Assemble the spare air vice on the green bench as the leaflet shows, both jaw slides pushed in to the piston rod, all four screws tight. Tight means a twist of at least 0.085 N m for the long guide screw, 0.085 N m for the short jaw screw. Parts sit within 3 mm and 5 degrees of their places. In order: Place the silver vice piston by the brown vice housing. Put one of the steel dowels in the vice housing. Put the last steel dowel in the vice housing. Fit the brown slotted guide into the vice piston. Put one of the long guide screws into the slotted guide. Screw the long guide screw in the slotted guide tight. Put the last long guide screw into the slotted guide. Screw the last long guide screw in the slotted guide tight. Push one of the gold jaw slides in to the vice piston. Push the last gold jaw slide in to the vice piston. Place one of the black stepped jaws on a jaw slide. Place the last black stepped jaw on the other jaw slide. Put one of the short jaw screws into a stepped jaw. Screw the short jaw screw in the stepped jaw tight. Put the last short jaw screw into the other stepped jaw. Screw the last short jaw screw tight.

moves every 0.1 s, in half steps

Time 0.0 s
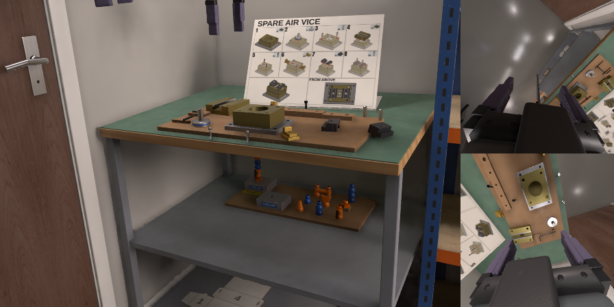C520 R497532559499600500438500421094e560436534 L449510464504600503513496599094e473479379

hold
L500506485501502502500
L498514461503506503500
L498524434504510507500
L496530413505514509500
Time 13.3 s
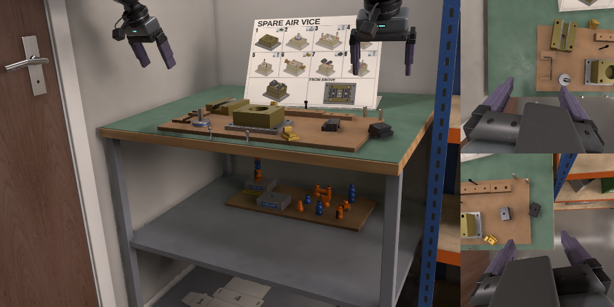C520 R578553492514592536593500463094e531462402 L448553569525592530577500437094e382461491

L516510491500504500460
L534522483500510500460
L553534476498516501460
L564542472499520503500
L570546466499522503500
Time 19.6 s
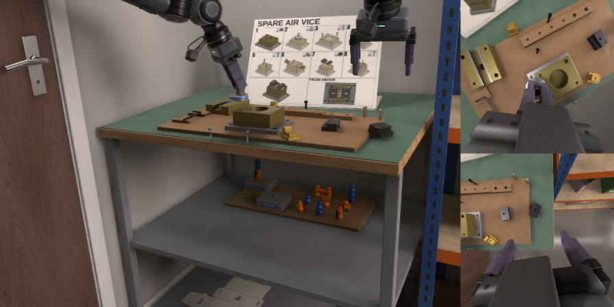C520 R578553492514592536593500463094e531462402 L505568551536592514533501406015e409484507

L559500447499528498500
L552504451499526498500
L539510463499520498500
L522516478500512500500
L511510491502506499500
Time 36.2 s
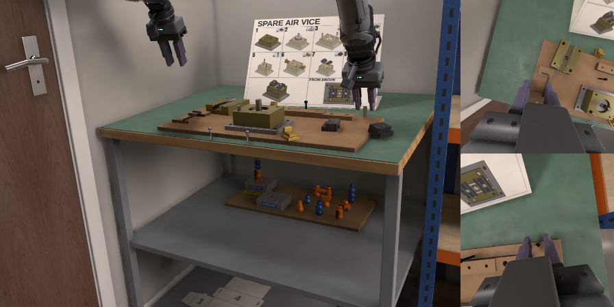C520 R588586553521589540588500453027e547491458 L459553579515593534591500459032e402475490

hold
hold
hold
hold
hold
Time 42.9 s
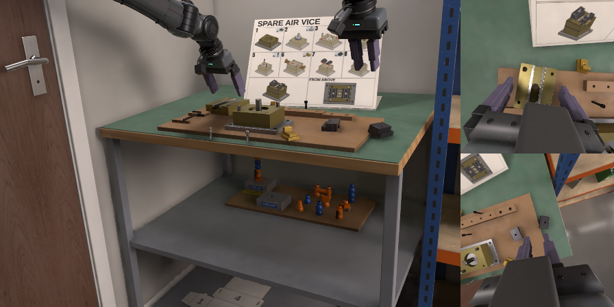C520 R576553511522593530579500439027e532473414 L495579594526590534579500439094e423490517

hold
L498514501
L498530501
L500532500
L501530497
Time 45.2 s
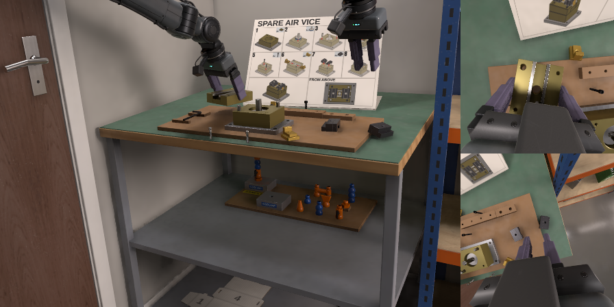C520 R576553511522593530580500439027e532474414 L496581588528592529570502428087e421490518

L518478459496534505500
L519478457496534505500
L519478457498534504500
L519478457497534502500
L518478455497534502500
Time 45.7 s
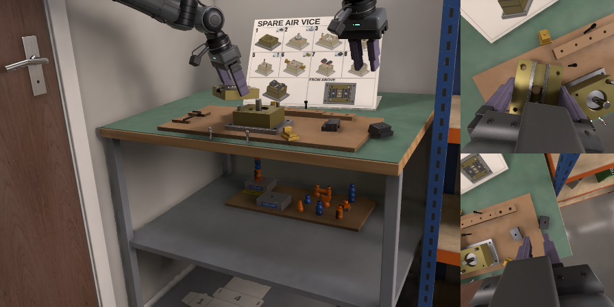C520 R576553511522593530580500439027e532474414 L501575576530594516543502410087e417489518

L519476457498534501500
L519476457498534501500
L519478457497534499500
L520476458496536498500e507500491
L519476457498534497500e509502492
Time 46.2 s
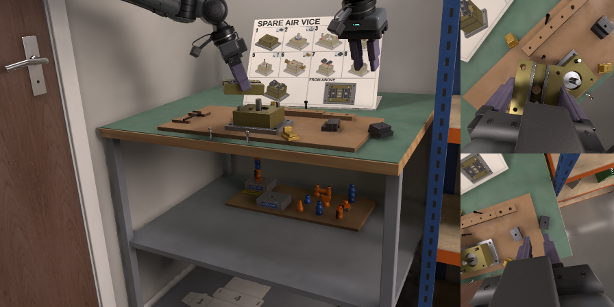C520 R576553511522593530580500439027e532474414 L507569563533594501507499400087e416489518

L519476457498534497500e507502496
L518478455498534497500e508502498
L519476457499534494500e510502497
L520476456499534494500e511502496
L520480458499534494500
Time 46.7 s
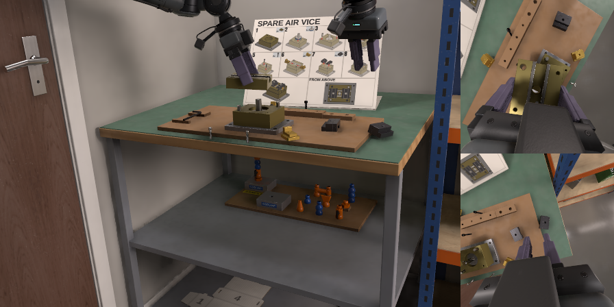C520 R576553511522593530580500439027e532474414 L512563550536593489474498403087e418489517

L519484461499530494500
L515494463498528492500
L512506465498526492500
L508520474499520494500
L506532487501510497500
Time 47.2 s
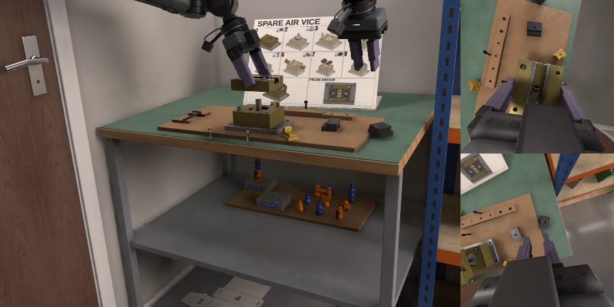C520 R576553511523593530580500439027e532474414 L516564540537590478451499413087e420490519

L502530496502504499500
hold
hold
hold
L500498500
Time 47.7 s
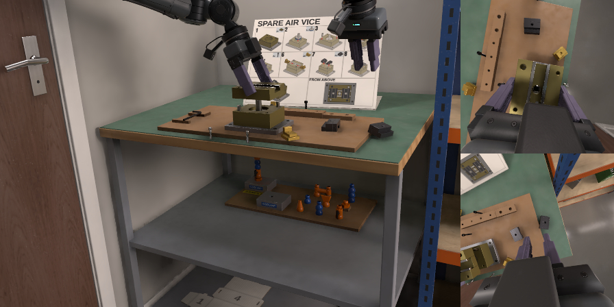C520 R576553511523593530580500439027e532474414 L516568540537590478449500414087e420490521

L498500501
L498504501
L498506501
L500506500
L500506500
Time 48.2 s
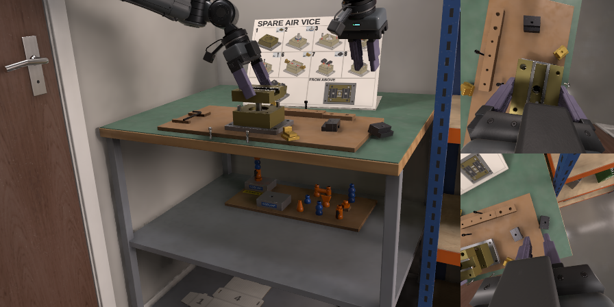C520 R576553511523593530580500439027e532474414 L516570540537590478449500414087e420490521

L500506500
L500506500
L500508500
L498508501
L498506501
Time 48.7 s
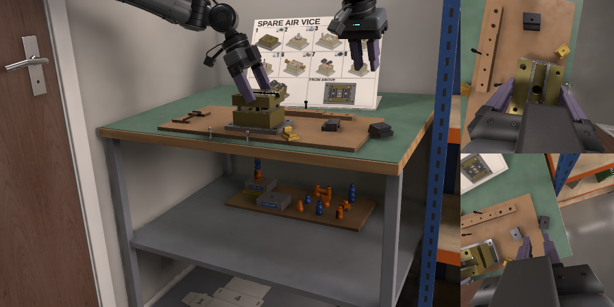C520 R576553511523593530580500439027e532474414 L516573540537590478449500414087e421490522

L500506500
L500506500
L501506502
L501508502
L500508500
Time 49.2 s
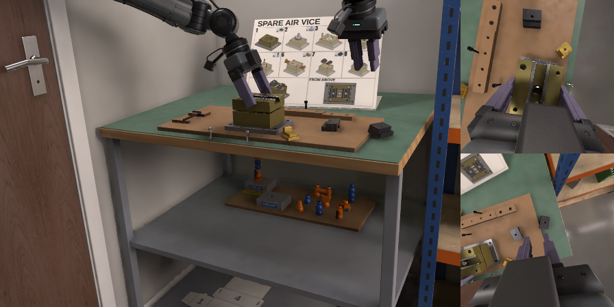C520 R576553511523593530580500439027e532474414 L516576540537590478449500414087e421490523

L500506500
L500502500
hold
L500502500
hold
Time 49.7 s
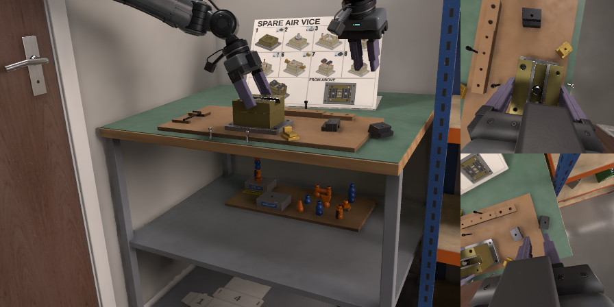C520 R576553511523593530580500439027e532474414 L516577540537590478449500414087e421490524

hold
L500496500
R500500500
hold
hold
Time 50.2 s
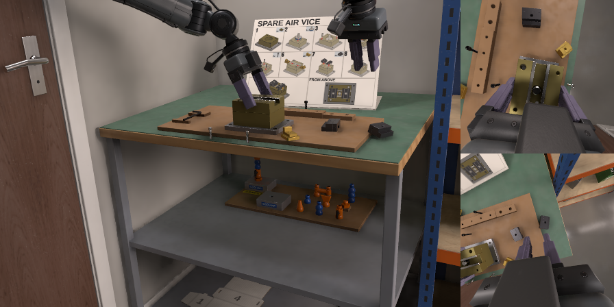C520 R576553511523593530580500439027e532474414 L516577540537590478449500414087e421491523

L501500502500500500510
hold
hold
hold
hold
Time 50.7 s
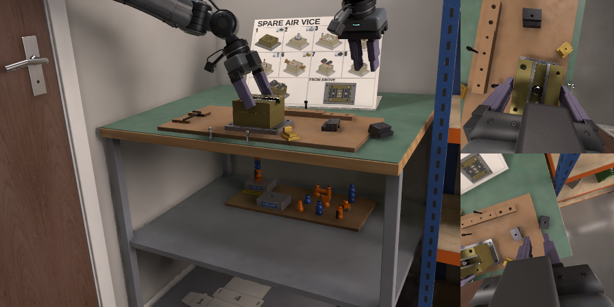C520 R576553511523593530580500439027e532474414 L516577540537590478449500414094e421491524

hold
hold
R493506516496492500500 L499486498
R485512537490480499500 L498466501
R474520562485468497500 L481450516500484504500
R463530580479456496500 L459444529500464512500
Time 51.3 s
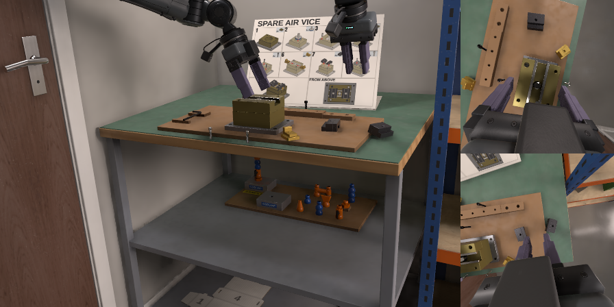C520 R572557521519595525589494455027e539478420 L513568542537591482457499410094e419490521

R458534590476450498500 L435456543497448515500
R460534590477450500500 L423472554498436517500
R459534591480448502500 L414480559500430516500
R458534590481448504500 L414482559503428512500e455472455
R456532591481448504500 L414482559503426510500
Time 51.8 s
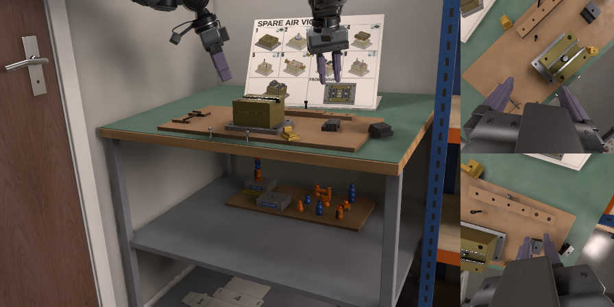C520 R560567545509599512599490505027e550490448 L492561557529596502518497402094e407484508

R459532591482448506500 L414482559504426507500
R459534589483448507500 L414482559506426503500
R458534587486450508500 L414480559509426499500
R468532568490460506500 L416480558509428495500
R480530542493476504500 L419480556509432492500
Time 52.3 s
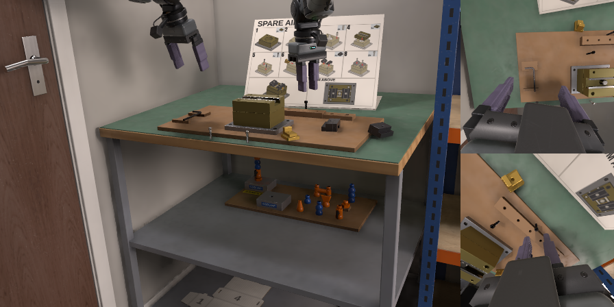C520 R551575566501600502589498545027e550490480 L470556572521595523573501432094e399476497

R491522517497488502500 L434486546509444492500
R497510506 L450490534509458495500
L473494521505476497500
L491498508
hold
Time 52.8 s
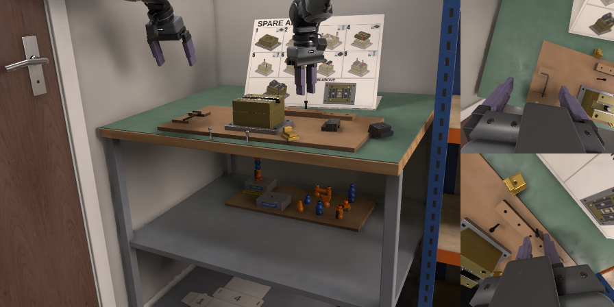C520 R550578569501600500587500550027e550489485 L459553580516593534591500459094e400474491

hold
R500514500
R500526500
R500528500
R501524502
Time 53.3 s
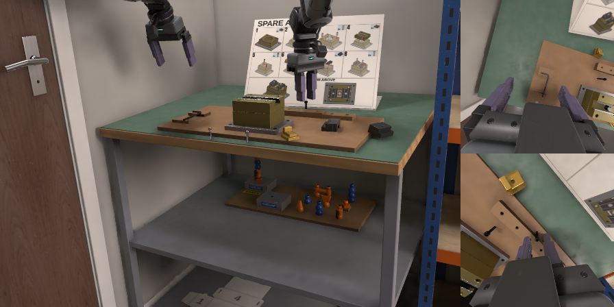C520 R550583569501600500587500550027e550489487 L459553579515593534591500459094e400474491

R500514500
hold
hold
hold
R500500500500500500473
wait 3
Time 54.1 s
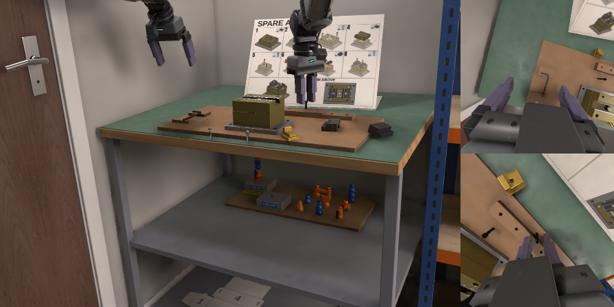C520 R550584569501600500587500550022e551488488 L459553579516593534591500459094e400474491

hold
hold
R500496500
R500474500
R500450500
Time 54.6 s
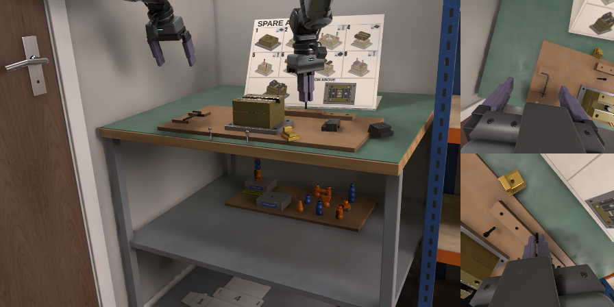C520 R550582569501600500587499550008e550489487 L459553579516593534591500459094e400474491

R500432500499496503500
R502424499498490501500
R500430500500464500500
R500442500500436500500
R503462501498418501500
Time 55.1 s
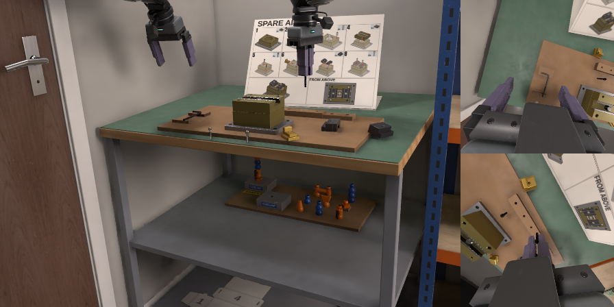C520 R550564569500600500570500571008e549490481 L459553579516593534591500459094e400474491

R501480502498408501500
R500492500500404500500
R500498500500402500500
R500500500498402501500
R500500500498402501500
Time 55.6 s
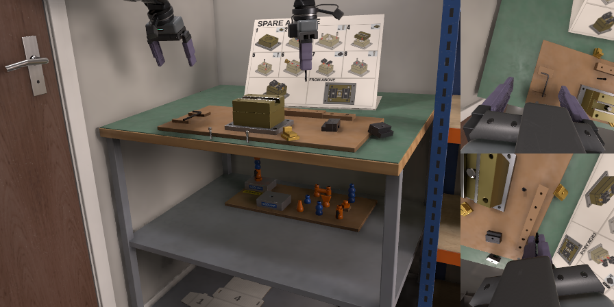C520 R550561569500600500486500599008e555488487 L459553579516593534591500459094e400474491

R500500500500402500500
R499500498500402500500e536486523
R496500493498402501500
R486500485499402503500
R475498466499404503500
